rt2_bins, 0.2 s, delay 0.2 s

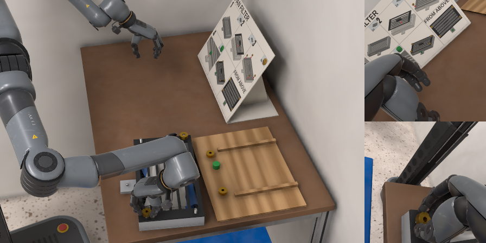R 317 -472 71, 0 0 -100, -64 77 0, 17, tips 17 31 123, 25 64 124, 6 65 125, -14 43 56. L 573 131 155, -1 2 -100, -95 32 2, 46, tips 17 -16 124, 26 -78 125, 6 -78 125, -15 -78 121. Base. Camera -22 -1447 1307, 32 68 -66, 90 -43 -1

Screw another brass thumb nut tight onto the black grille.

0 128 128 128 128 128 118 249 128 128 128 128 128 128 128 128 128 128 128 128 128 128 128 128 128 128 133 128 128 128 128 128 128 128 128 128 128 128 128 128 128 128
